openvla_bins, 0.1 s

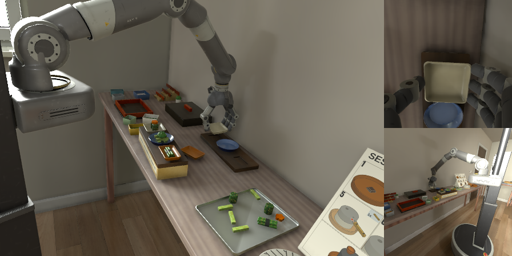R 117 -14 1300, -5 87 48, 92 -15 36, 77, tips 0 -53 176, 30 47 178, 0 47 178, -30 47 178. Base. Camera 580, 9 -91 -40

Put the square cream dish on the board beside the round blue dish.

128 132 129 128 127 130 104 128 128 128 128 128 128 128 128 128 128 128 128 128 128 128
